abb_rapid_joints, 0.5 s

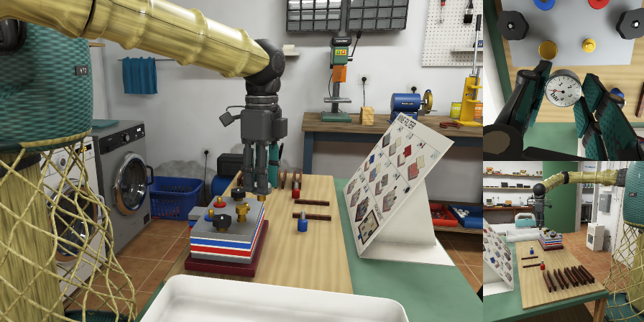R joints 94 53 74 104 89 77 -108, 737 -277 1037, 1 -1 -100, 35 94 0, 39. Torso joints 818. Base. Camera 793 -949 1266, -14 95 -27, 99 14 0
MoveAbsJ [93.9,52.7,73.9,103.9,88.5,76.9,-108.4], vmax, fine, tool0;
g_MoveTo 38.7;
Set_torso [817.7];
Set_base [0.0,0.0,0.0];

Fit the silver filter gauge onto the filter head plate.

MoveAbsJ [93.2,52.2,74.4,109.5,86.9,77.1,-151.7], vmax, fine, tool0;
g_MoveTo 0.1;
